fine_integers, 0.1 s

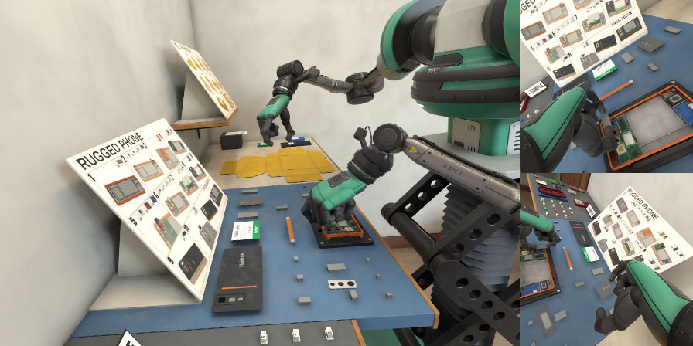R 407 -201 169, -11 11 -99, 74 67 0, 36, tips 15 12 112, 15 82 113, 7 44 74, -10 40 66, -22 39 59. L 327 34 36, 0 -16 -99, -100 -1 0, 14, tips 18 -26 107, 17 -66 108, 6 -44 66, -10 -41 60, -21 -40 54. Base. Camera 450 574 349, 3 -95 -32, -100 0 -8
40659,-20143,16931,-12149,-27408,-879,3570,1514,1211,11173,1483,8194,11268,654,4366,7387,-1016,3973,6563,-2164,3893,5926,32748,3424,3613,21445,-21301,1750,1448,1751,-2585,10686,1722,-6630,10831,602,-4436,6636,-975,-4103,5972,-2129,-4020,5391,0,0,0

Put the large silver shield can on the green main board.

40672,-20128,16920,-12149,-27405,-881,3579,1505,1273,11148,1482,8198,11263,653,4367,7397,-1019,3978,6540,-2136,3895,5931,31976,1636,3319,21410,-21299,1738,0,1724,-2799,10554,1762,-6197,10674,602,-4437,6626,-987,-4124,5960,-2088,-4018,5375,19,19,1
